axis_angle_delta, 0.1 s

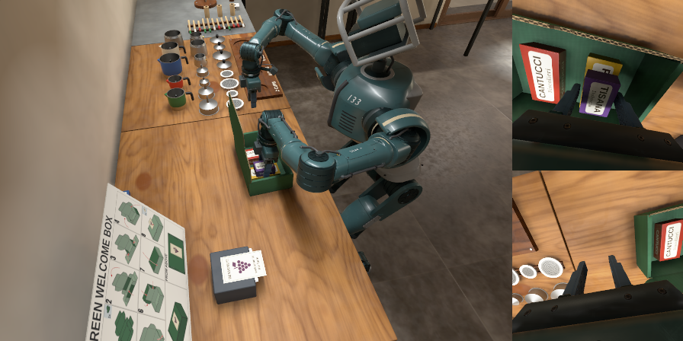R 384 -250 913, 0 -1 -100, -4 100 -1, 40. L 401 39 831, 13 0 -99, -3 100 0, 62. Base. Camera 574 838 1685, -12 -67 -73, -98 20 -2

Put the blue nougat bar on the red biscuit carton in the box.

left position: 0.0 0.0 2.1; rotation: -0.85 0.15 -0.51 0.1; gripper: 6.2
base: 0.0 0.0 0.0
